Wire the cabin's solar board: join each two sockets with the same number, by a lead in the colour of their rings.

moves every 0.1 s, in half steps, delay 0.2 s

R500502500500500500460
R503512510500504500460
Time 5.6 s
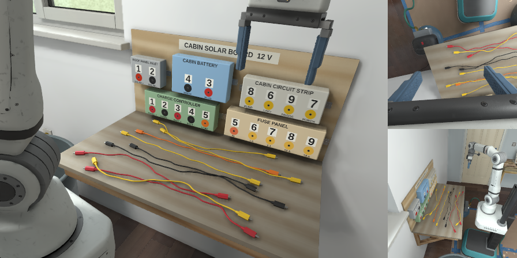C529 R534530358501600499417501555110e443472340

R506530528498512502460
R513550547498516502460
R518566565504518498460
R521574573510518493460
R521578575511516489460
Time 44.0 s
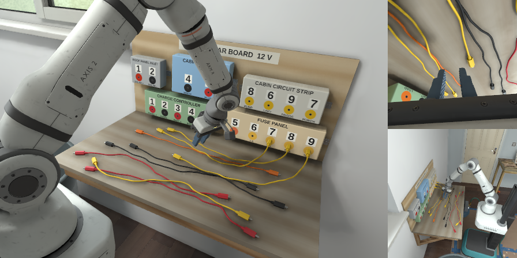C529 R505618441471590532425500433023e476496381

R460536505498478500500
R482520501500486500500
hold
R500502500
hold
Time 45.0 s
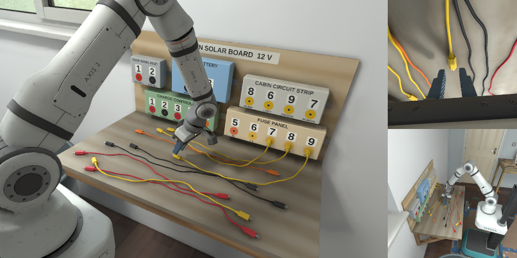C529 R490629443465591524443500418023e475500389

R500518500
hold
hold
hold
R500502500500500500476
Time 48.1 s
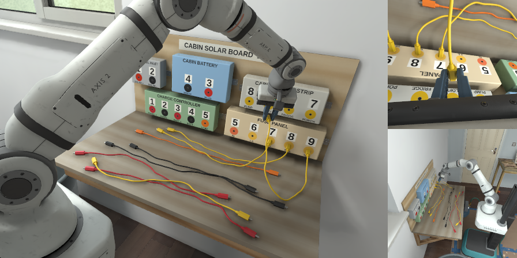C529 R569590446507591541402500518014e490504376

R551492509500528498500
R528494504500520498500
hold
hold
hold
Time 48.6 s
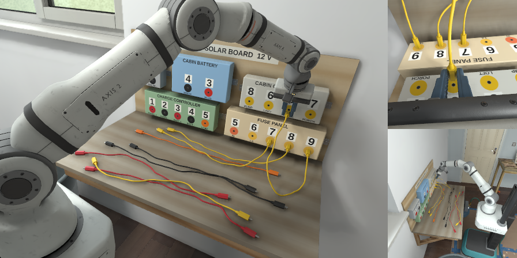C529 R583587448517591538409500542014e496512379

R503500508502500500500
R505500516502502500500
R507500518
R507502518
R509502519
R514504529
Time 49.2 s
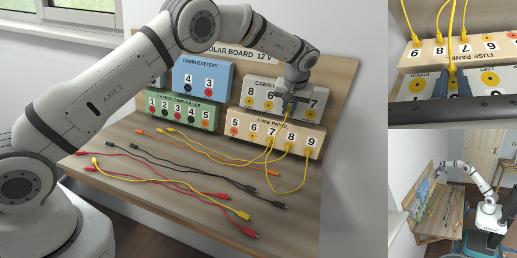C529 R584587451518591538410500543014e497514380

R514504531
R514504531
hold
R512504525
R505504512
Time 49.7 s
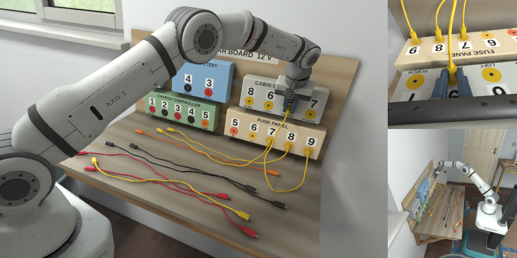C529 R586586453516592536410499543015e500520383

R498504498
R498504496
R498504494
hold
hold
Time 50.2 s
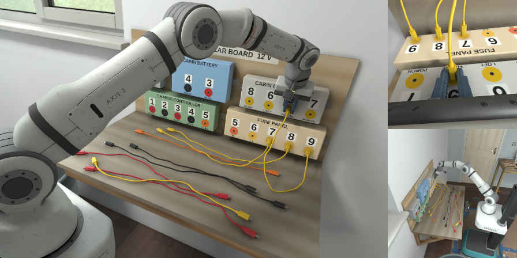C529 R586587454518590539410500543014e498517382

R500500500500500500500
hold
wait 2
R500500498500500500510
R500500498500500500509
hold
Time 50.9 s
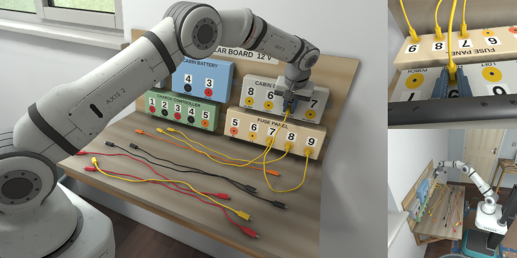C529 R586587454518590539410500543014e498517382

hold
R498498498500496500500
R496490496500486500500
R482478495500478500500
R452468501502474500500
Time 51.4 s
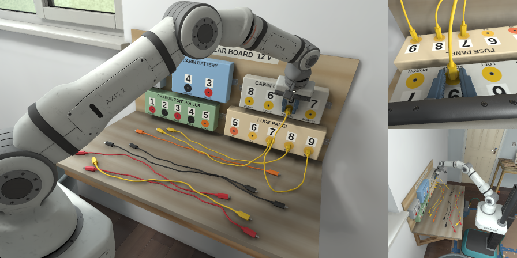C529 R586586453518590539409500542023e498517381

R420472509502472500500
R399492514502470500500
R393516519502472500500
R393532523502472500500
R395540527500472500500
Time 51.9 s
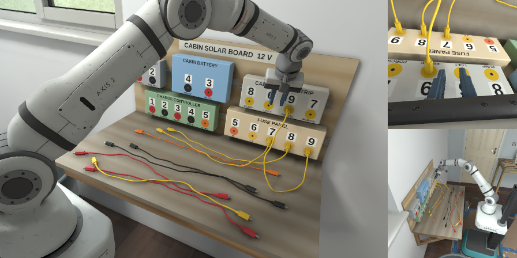C529 R570580454508590543402500519023e491506379

R398544529500470500500
R400546530502470502500
R400544532502472502500
R400544534502472502500
R400542536502472500500
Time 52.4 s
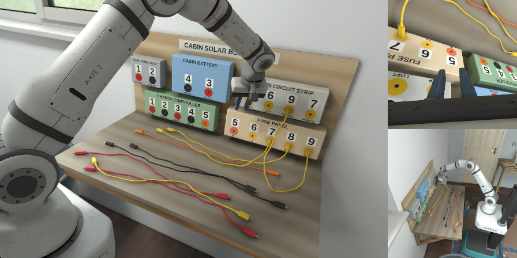C529 R540592462495589545401500490023e479498382

R400542536502472500500
R400540538502472502500
R400540540502470502500
R400540540502470502500
R400538540502472502500
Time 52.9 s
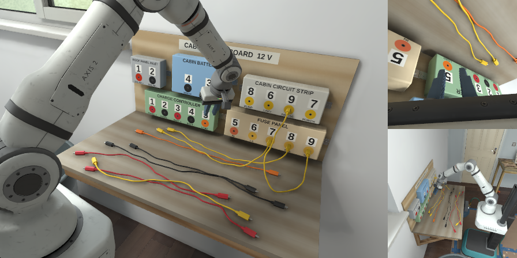C529 R515602470484588544406500467023e473498388

R402540542502472502500
R405542544502472500500
R407546546502472500500
R411550544502472502500
R422556539502472502500
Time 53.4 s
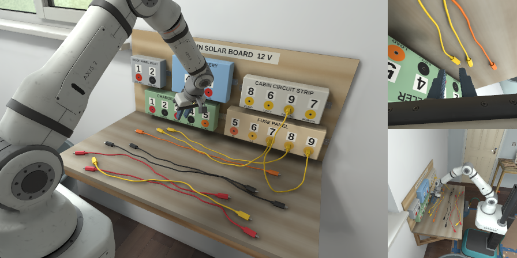C529 R488612481472588540418500443023e466502398

R436556532500472502500
R455544523500476502500
R475530514502484502500
R488514505502492502500
hold
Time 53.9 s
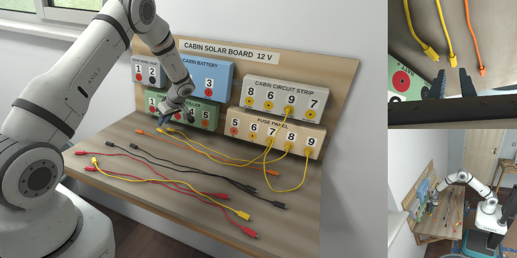C529 R469626490462587532435499424023e462512410

hold
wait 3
R502500500
hold
hold
hold
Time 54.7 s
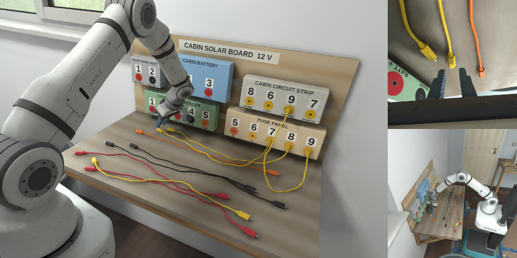C529 R468627491460586531438499422023e463514411

R498518502
R496532502
R496538502
R498530500
R500518498
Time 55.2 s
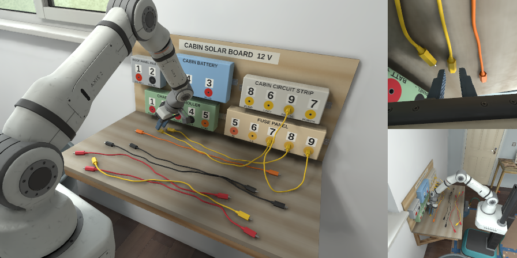C529 R468631491460586531438499422023e463516413

hold
hold
R500502500
R500502500500500500476
hold
hold
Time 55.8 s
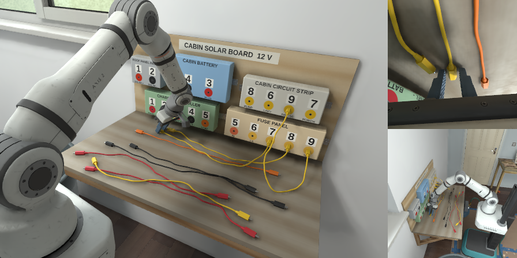C529 R467634491460586531438499422023e464518414

hold
R500500500500502500500
R500490500500510498500
R504476500500518498500
R521458491500522500500
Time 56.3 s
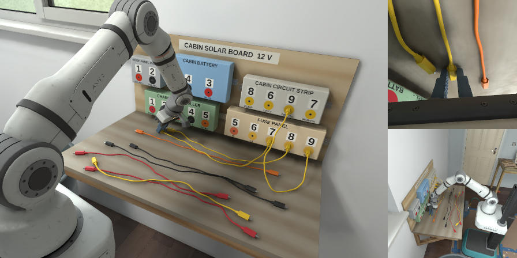C529 R467634491460586531437499422014e464518414

R543446477500522500500
R562438466500524500500
R574436459500524500500
R583444455500524500500
R591454452498524500500
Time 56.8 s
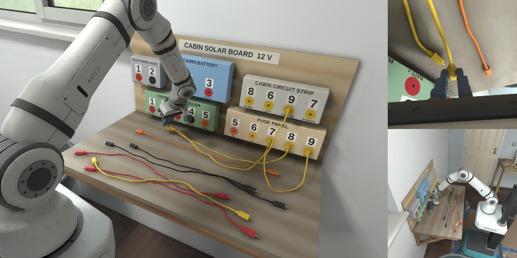C529 R476623487468587538423500436014e464508406

R593462450498524500500
R595464452500524500500
R595468452500524500500
R597470452500524500500
R597470454500524500500
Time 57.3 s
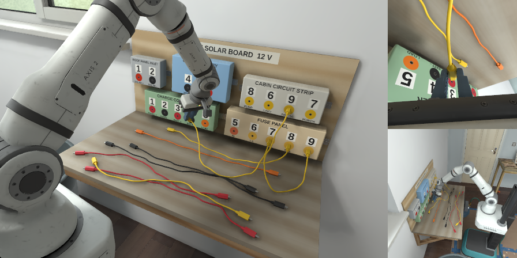C529 R503609474478587545410499457014e472499391

R597468454500524500500
R598462458500524498500
R598460458500524498500
R598456460500526500500
R596454462500526500500
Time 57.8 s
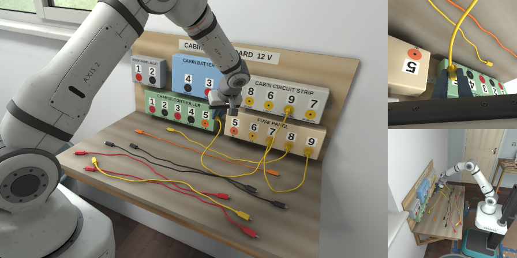C529 R527601463488587549403499476014e478498383

R596452464500524500500
R596452466500524500500
R596454466498524500500
R596456466498524498500
R600462464500524498500
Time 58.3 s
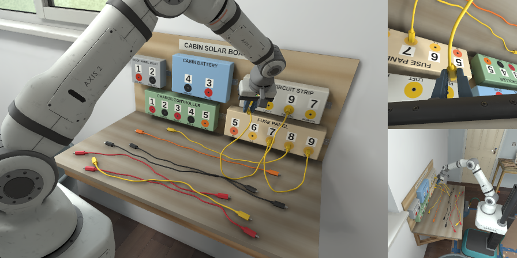C529 R553587454499587550400499499014e484499376

R604470463500524500500
R606486465500526500500
R604504467500526498500
R594522472500524498500
R583536479500524500500
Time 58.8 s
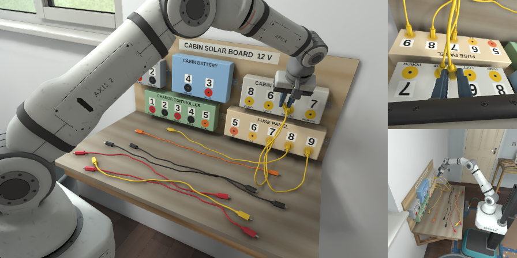C529 R580578445510587548402499522014e495507373

R557542488500522500500
R532536496502516498500
R512518499500510498500
hold
R500502500500500500500
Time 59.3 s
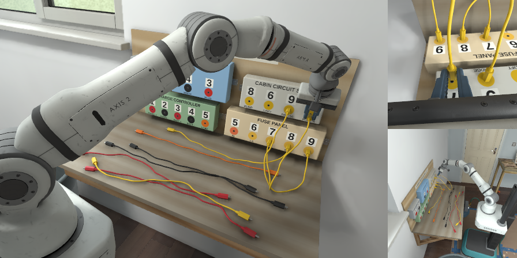C529 R599586441520587546409499541014e505521374

R498502500
hold
hold
hold
R503500508500502500500
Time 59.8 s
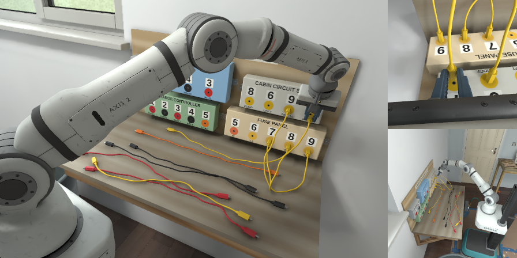C529 R600587440521587545409500542014e505521374

R507500516502504500500
R507502520
R507500518
R509500521500500498500
R514502529
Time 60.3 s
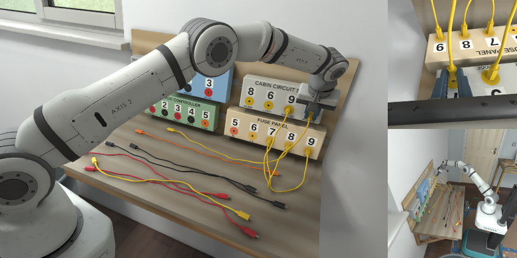C529 R601587443521587545410499544014e506523375

R514504531
R514504529
R514504531
R512504527
R505504512
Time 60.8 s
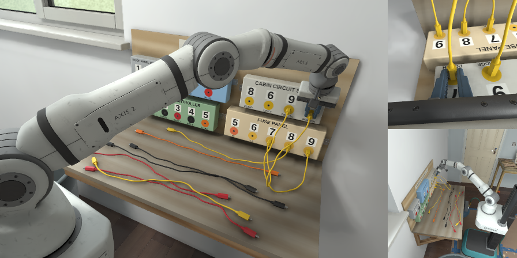C529 R602586446520588543410499543015e508530378

R498504498
R498504494
hold
hold
hold
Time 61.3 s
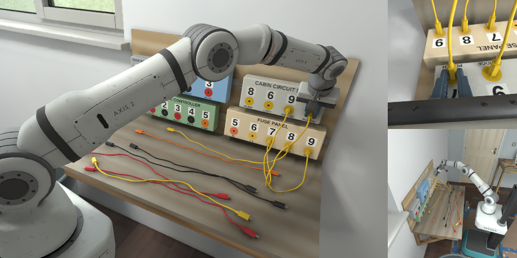C529 R602586446522586546410500544014e507526377

R500500500500500500500
hold
hold
hold
R500500498500500500518
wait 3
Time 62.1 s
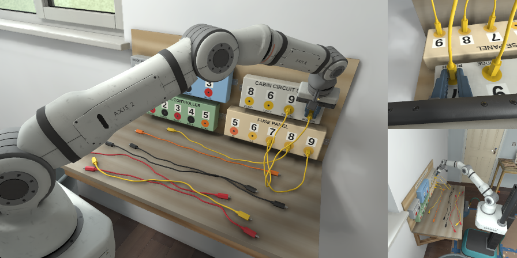C529 R602586446522586546410500544018e507526377

hold
R496494498500494500500
R492482493498486502500
R469468488498480502500
R443462488498478500500
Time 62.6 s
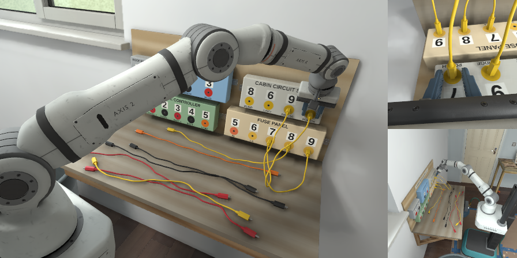C529 R601585446521586546409500541032e507526377

R415464487500478500500
R397476487498478500500
R391494485498478502500
R387504485498478502500
R389516483498478500500
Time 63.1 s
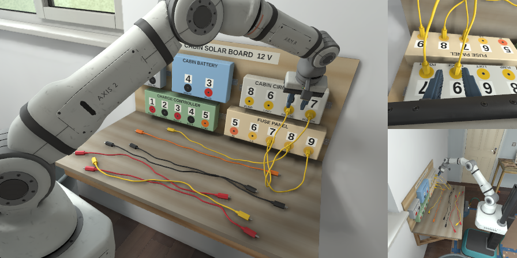C529 R582577442511587548402500522032e497509372

R389524485498478500500
R389532489498478502500
R391536489498478502500
R393538489498478502500
R393538491498478500500
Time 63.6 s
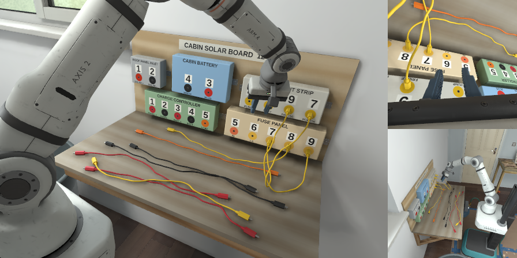C529 R552583437501588548400500502032e481492368

R393538491498478500500
R391538491498478500500
R393538491498478500500
R391536493498478502500
R391534493498478502500
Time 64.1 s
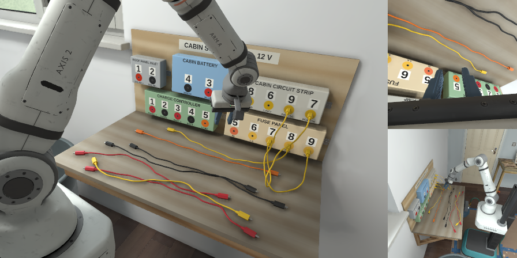C529 R523593434492588546402500482032e469485366

R391534493498478500500
R391532493498478500500
R391530495498478500500
R389530495498478500500
R389528495498478500500
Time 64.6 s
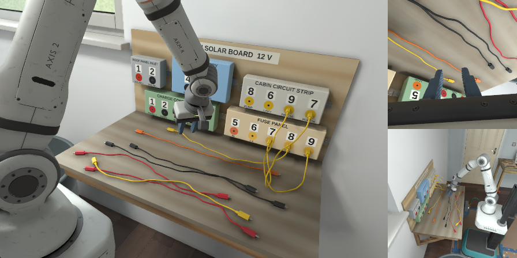C529 R494602432483589542407500462032e460481366

R390526497498478500500
R390526499500478500500
R390524499500478500500
R390524499498478500500
R390524501498478500500
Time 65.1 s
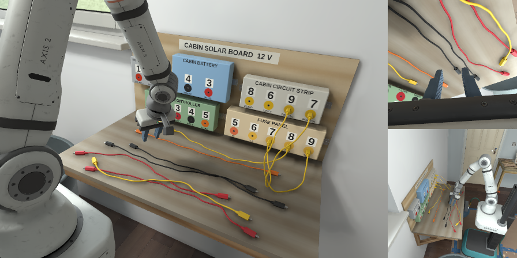C529 R464609430475590537417500444032e450479368

R390526503500478500500
R392530503500478500500
R398534501498478500500
R408544502498478500500
R422552503500480500500
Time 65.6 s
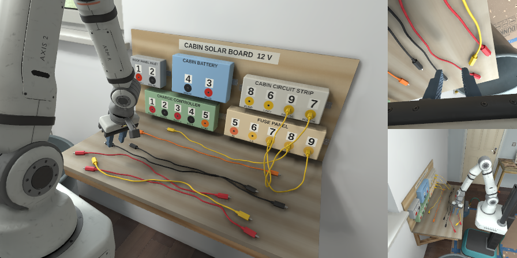C529 R435616430469590530430500429032e441479374

R442550502500482500500
R462538500500484500500
R480522499500490500500
hold
R500502500
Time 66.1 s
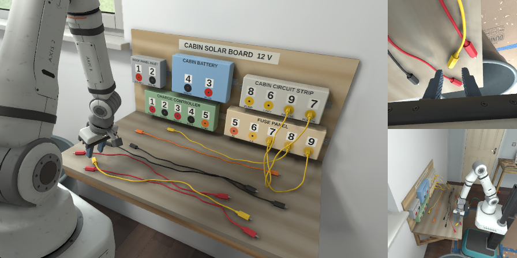C529 R418627430465591524443500418032e435485388

hold
hold
R500516502500502500500
R498532502500504500500
R498538502
R500534500500502500500
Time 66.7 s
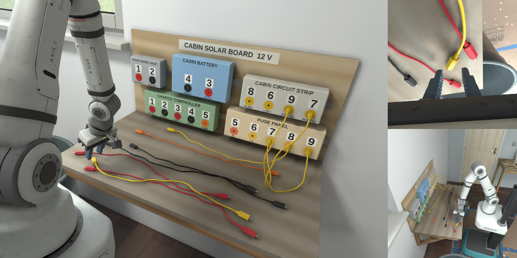C529 R418629430465591524443500418032e435486391

R500522500
R500510500
hold
hold
R500500500500500500467
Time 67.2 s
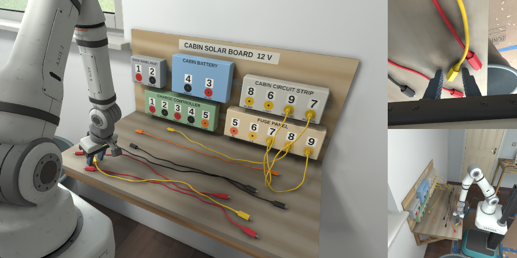C529 R418635431466591524442500419032e436491398

hold
R500502500
hold
hold
hold
hold
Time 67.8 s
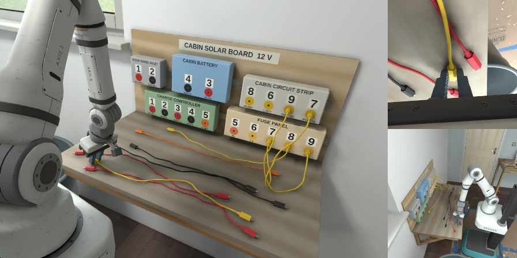C529 R418635431466591524442500419014e436491397

R500494500498506496500
R504482500494514492500
R514464495491518491500
R529452490492520493500
R547444485494522492500
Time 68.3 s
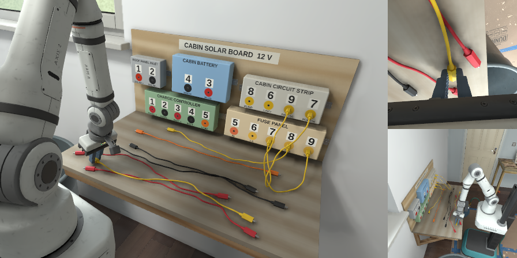C529 R418633431469592524438500422013e434489395

R559440482494524494500
R571440479494524496500
R583446475496524496500
R593454474496526496500
R599460476498526498500
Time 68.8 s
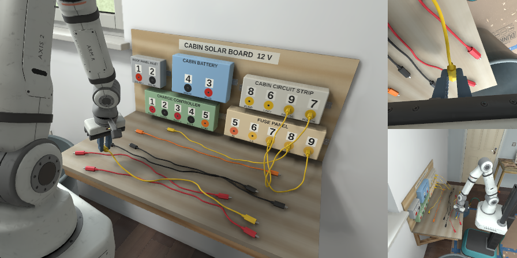C529 R431618427479595524423499436013e435478375

R605468477498526500500
R609474479498524500500
R609480485500524498500
R612484489500526498500
R612488495500526500500
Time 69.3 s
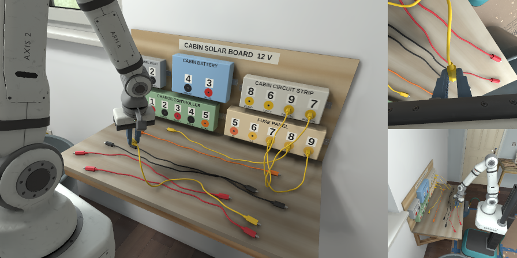C529 R458607421486596526410499456013e440474361

R614492503500526500500
R613496513500526500500
R612500521500524500500
R610502529500524498500
R607504537502526498500
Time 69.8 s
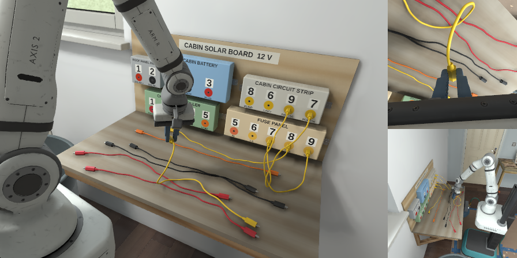C529 R488603421493595529402499478013e450477361

R605506541502526498500
R603510546502524500500
R601514550502524500500
R599518552504526498500
R598524552506526498500
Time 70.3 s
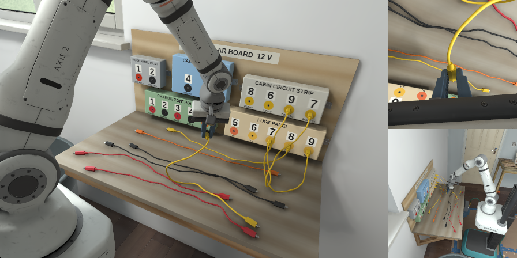C529 R517604432500595530400499501013e466485370

R598530552506524498500
R596538552508524497500
R590544552510524495500
R577550551512522495500
R563552548512522495500
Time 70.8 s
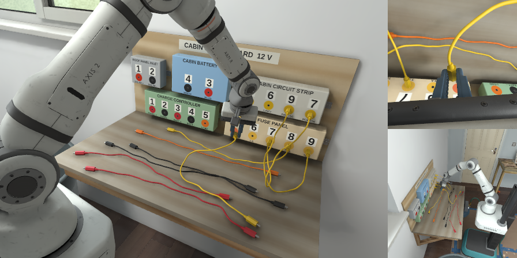C529 R543610446507594533403499524013e481499380

R545544539512518493500
R526532528512514493500
R511516515508510495500
R502506506
hold
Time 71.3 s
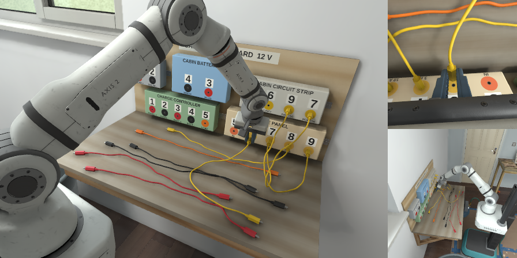C529 R558622458518590541409500541013e491513388

hold
R500502500
hold
R502502504
R507500516496502502500
R510500525
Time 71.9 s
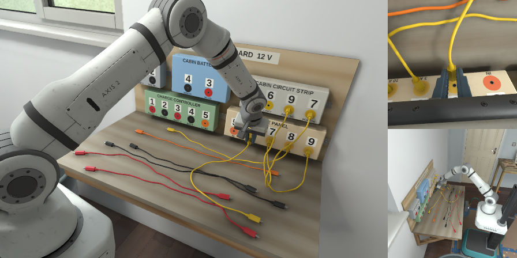C529 R559622459519589541409500542013e491513388

R510500523496502502500
R509500517
R512500523
R516502533
R518506537
